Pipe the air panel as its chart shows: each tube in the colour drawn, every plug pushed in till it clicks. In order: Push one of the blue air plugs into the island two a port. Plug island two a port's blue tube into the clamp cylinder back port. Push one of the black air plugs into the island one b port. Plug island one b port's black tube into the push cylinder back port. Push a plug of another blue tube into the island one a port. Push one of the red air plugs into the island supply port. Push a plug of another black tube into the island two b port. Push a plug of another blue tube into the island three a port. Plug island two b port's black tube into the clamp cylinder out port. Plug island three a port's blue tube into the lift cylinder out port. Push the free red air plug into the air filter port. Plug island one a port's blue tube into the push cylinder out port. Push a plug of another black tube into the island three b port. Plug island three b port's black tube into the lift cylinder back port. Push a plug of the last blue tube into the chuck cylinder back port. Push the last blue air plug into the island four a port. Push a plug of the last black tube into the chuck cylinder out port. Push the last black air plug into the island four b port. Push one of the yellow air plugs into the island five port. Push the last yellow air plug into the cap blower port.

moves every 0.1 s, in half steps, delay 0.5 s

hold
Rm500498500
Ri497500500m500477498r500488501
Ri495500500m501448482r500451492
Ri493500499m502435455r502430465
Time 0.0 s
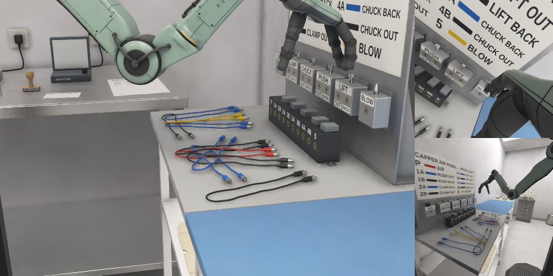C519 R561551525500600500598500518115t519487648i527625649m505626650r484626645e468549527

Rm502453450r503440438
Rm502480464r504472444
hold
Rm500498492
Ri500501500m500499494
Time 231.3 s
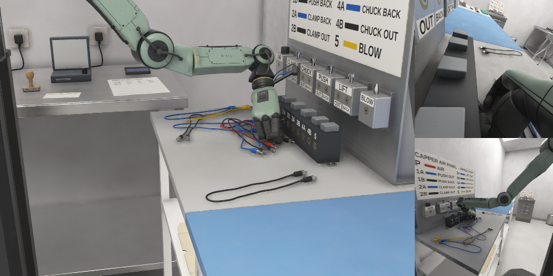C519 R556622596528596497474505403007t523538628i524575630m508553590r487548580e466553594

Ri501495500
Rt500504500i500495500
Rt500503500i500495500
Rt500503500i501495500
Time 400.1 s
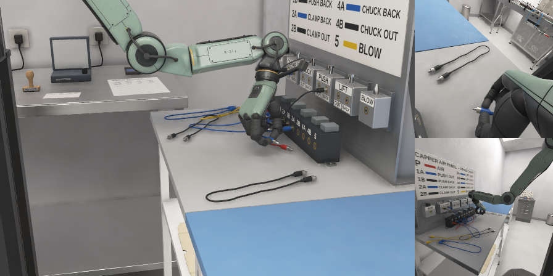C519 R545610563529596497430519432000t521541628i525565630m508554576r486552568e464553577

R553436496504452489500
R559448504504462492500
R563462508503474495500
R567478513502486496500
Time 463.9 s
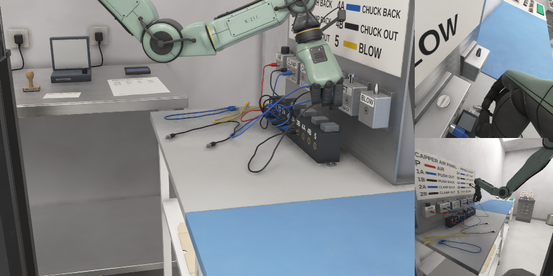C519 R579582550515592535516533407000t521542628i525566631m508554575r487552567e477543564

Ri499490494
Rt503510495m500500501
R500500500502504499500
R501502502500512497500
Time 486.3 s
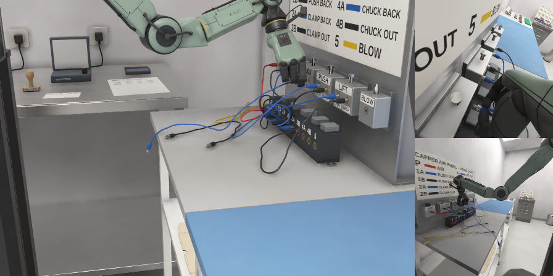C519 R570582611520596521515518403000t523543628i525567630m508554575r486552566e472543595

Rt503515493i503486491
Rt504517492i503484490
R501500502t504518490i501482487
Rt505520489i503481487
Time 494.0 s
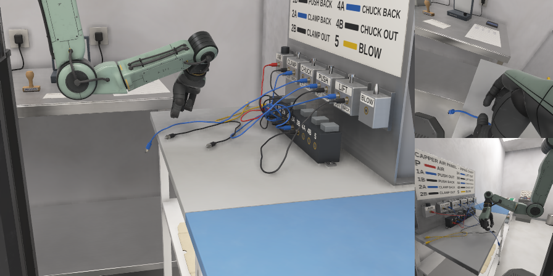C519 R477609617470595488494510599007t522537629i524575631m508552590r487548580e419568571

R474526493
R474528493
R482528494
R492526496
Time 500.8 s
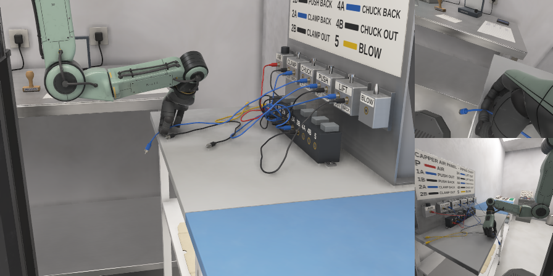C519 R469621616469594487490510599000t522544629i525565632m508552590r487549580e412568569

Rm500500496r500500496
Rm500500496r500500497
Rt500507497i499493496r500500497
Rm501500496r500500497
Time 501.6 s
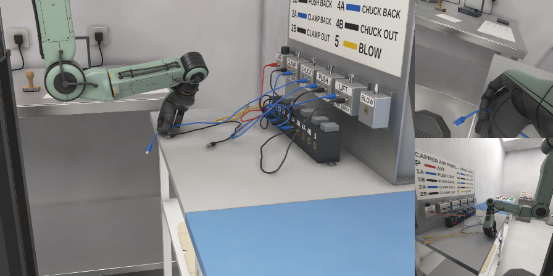C519 R469622616469594487490510599000t523546628i528561631m508553584r487549574e412568569

R500498500m500501497
R501484502r500501498
R504470502t500507497i499493496m500501499
R509460505501502502500t500505498i499495497
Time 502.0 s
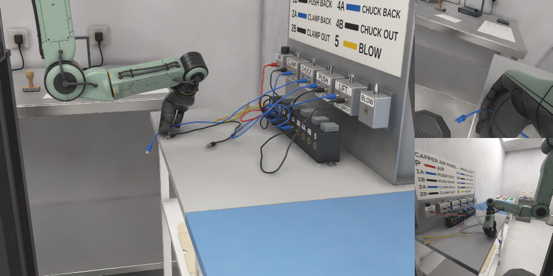C519 R469622616469594487490510599000t523546628i526561631m509553579r487550571e412568569

R515456509501506502500t500504499i499496498
R523452515502514499500r500500501
R529452523502522496500m500500501
R536460532503528495500t501504498
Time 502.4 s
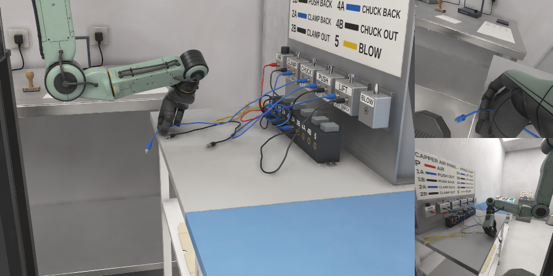C519 R469619616469594487490510599000t523546628i527561631m509554576r487551568e412568569

R541470541504532492500
R542482549504534489500t501505498i501495497
R541494554504536489500i501494496
R540504555502536490500t501506497m500500499
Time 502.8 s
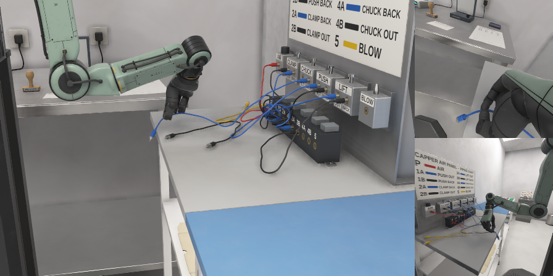C519 R473609619469595491498509600000t522546629i525562631m508554576r487551568e414568570

R540514555502534490500t501507496i501493495r500500499
R537524550502530490500t502508496i502492495
R535530541502524490500t501509496i502491495
R532536523502516490500
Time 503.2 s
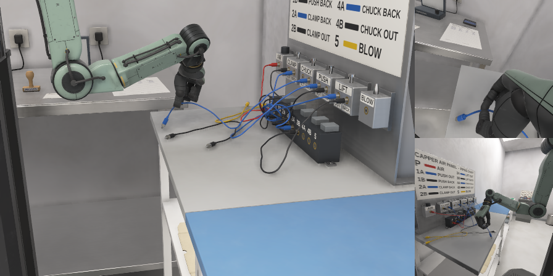C519 R482604629474597500523506597000t522546629i525562631m508554577r487551568e416568571

R528540506501510492500
R525542496i500491494
R521542491499502496500
R520536489
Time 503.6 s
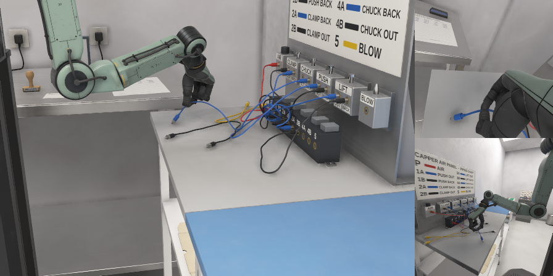C519 R491607641481598507546503589000t522547628i526561631m509554576r487551567e416568572

R515530490497500497500t500508496i498493495
R509516495t499505498i496495497
R502506499t499504498i496496497
hold
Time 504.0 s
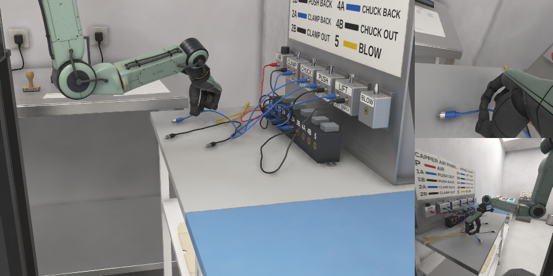C519 R497616642485599508551501586000t523547629i529561631m509554576r487551567e417568572

Ri501495497m500500501r500500501
hold
hold
Rt501503498i501497497m500500501r500500501
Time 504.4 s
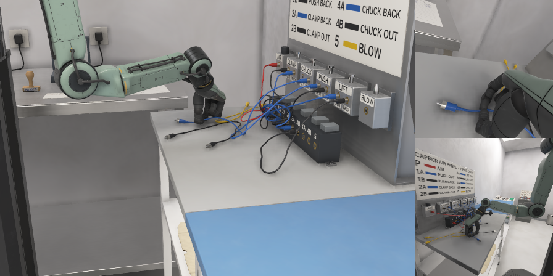C519 R500621641487599507551501586000t522547628i526562631m509554576r487551567e418568573

Rt501498500i500503499m500499505r500498504
Rt501492500i499512499m500498509r500497508
Rt501489501i498514500m499499510r500497509
Rt501490501i498512500m499501508r500499507
Rt500495500i499506500m500501505r500500504
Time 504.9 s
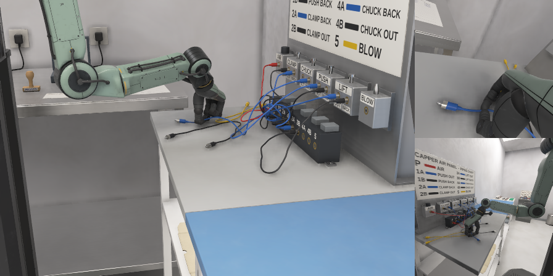C519 R500621641487599507551501586000t521547628i525562631m509554577r487551568e418568572

Ri500502500m500500502
hold
hold
hold
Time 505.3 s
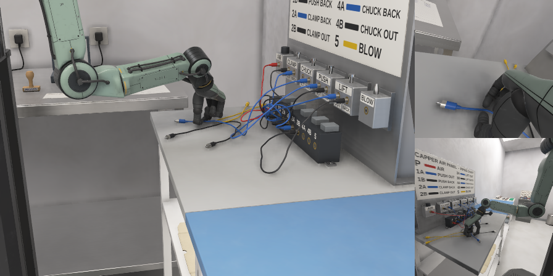C519 R500621641487599507551501586006t522538628i524574630m508552586r487548577e418568572

R481496502501490502500
R462492507503480503500
R448488511502474506500
R440488512501470507500
R446494510501472507500
R458502508502478506500
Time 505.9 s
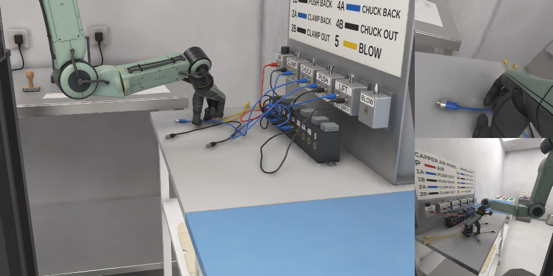C519 R500621641487599507550501586011t522535628i524578630m508552590r487548579e418568572

R474514506501488504500
R491522502
R500514500
R500504500
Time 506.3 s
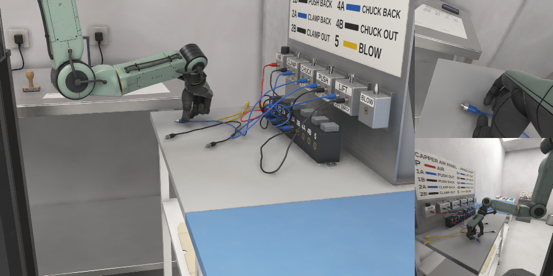C519 R488619643482598505532501595011t522535628i524578630m508552590r487548579e416568572

hold
hold
hold
R500502500
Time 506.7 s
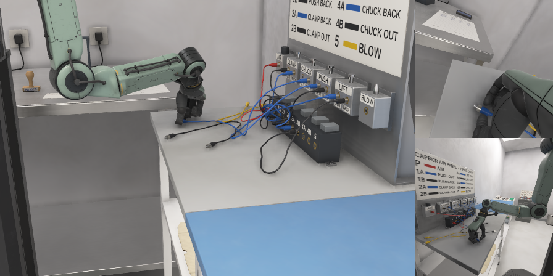C519 R483622644480598504524502597011t522535628i524578630m508552590r487548579e416568572

R500504500t500501500i500499500
Rt500505500i500496500
R500504500
Ri500496501
Ri500496501
R499506498i501496501
R499506498t500501500i501495500
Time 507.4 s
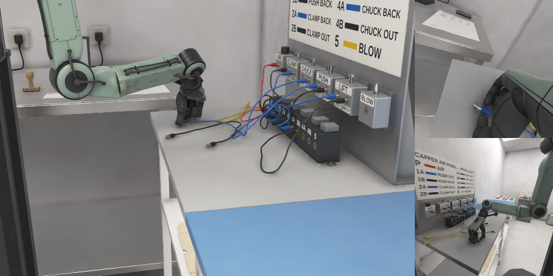C519 R483622644480598504525501597010t522536628i524577630m508552589r487548579e416568572

Rt500502501i501496501
R499504498t500498500i499500500
Rt500501499i500499499m500500499r500500499
R499506498t500503498i500497497m500500496r500500497
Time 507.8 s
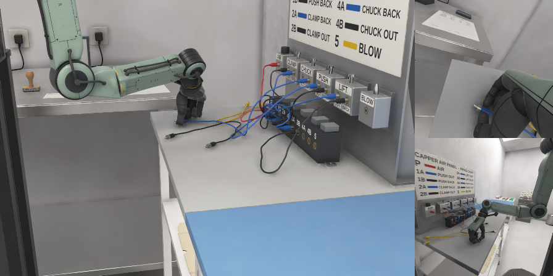C519 R483622644480598504525501597003t523540628i524572630m508552589r487548579e416568572

Rt501505498i501495498r500500496
Rm500500496
Rt501505499i501495499m500500496r500500497
R500504500t500505499m500500496r500500497
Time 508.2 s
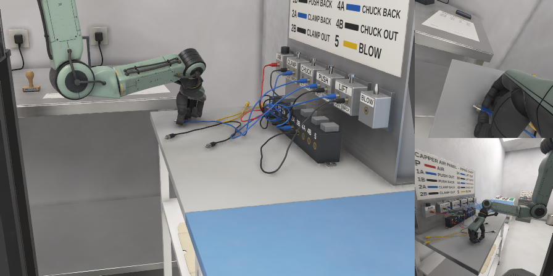C519 R483622644480598504525501597001t523540628i525569630m508552589r487548579e416568572

Rt500506499m500500496r500500497
R499506498m500500496r500501497
Rm500500496r500501497
hold
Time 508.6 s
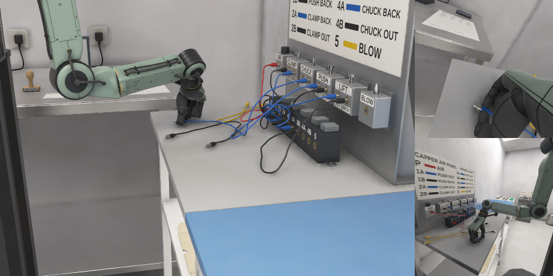C519 R483622644480598504525501597000t523542627i525568629m508552585r487548576e416568572

Rm500501497r500501497
hold
R500496500500502500500t501507497i501493497m500501499r500502499
R503476500498510501500t501514493i502487493m500500501
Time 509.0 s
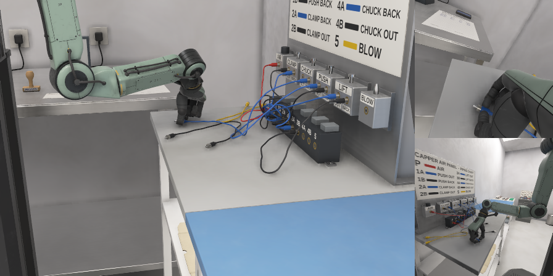C519 R483622644480598504525501597000t523542627i525568630m508553579r487549572e416568572

R507454499496522501500t502518491i503483490
R519438498493538503500t502516492i503486491m500501500r500500499
R530434499491552505500t503517491i504484490
R540438501489560506500t503519489i503482488
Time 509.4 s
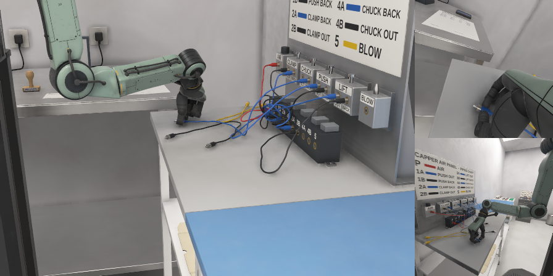C519 R483622644480598504525501597000t523542628i525568630m508553576r487550568e416568572

R544446500489564506500t504520488i504481488m500500499
R546448496491568508500
R545450492492570509500
R542458482493572511500t503520489r499501500
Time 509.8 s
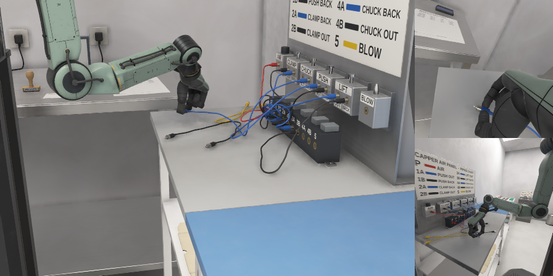C519 R486611644479598505546505589000t522543628i525567630m508554577r487551568e414568571

R540468470494572512500
R538472461494572512500
R537476457497572513500
R534478452500570513500
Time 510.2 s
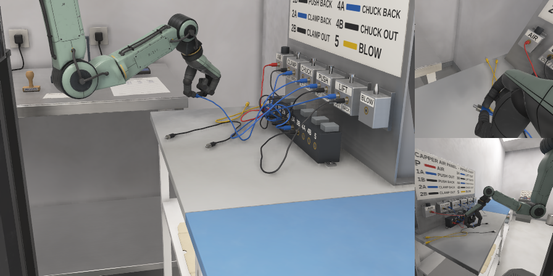C519 R496599643477597509582515555000t522543627i525567630m508554576r487551568e417568573

R529482446500570513500
R523488433502568512500
R514494419503566510500
R509498406503564510500
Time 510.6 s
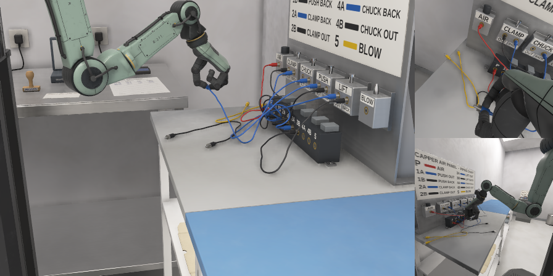C519 R505591637476595519597524503000t522543627i525567630m508554576r486552568e423567577

R505500401505564509500
R505504398508560507500
R508508401508556501500
R519516405507548502500
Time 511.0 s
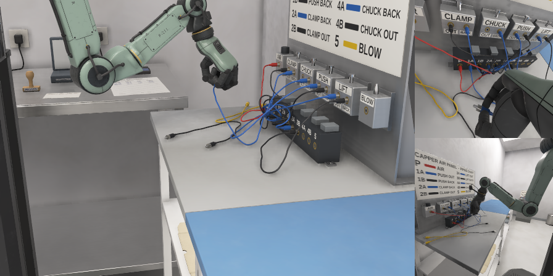C519 R511588624482593533583533454000t522543627i525567630m508554576r486552568e428566579

R528524411503540507500
R538530416503534507500
R543534419504530505500
R547534424503528503500
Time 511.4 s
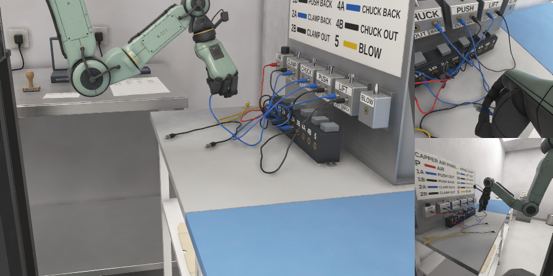C519 R513587603496589545551540424000t522543627i525567630m508554576r486552568e426567575

R547534434503524500500
R553536455502516499500
R558536479500510500500
R564536497
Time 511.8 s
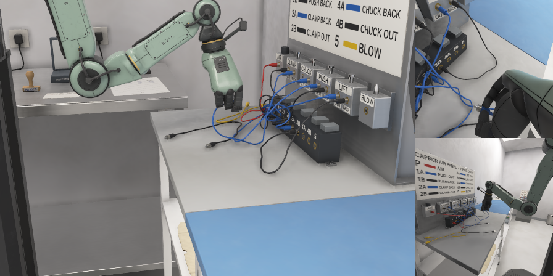C519 R521593584506587548525546415000t522543627i525567630m508554576r486552568e428567572

R566538506
R566538509
R564534510499500498500
R556528509
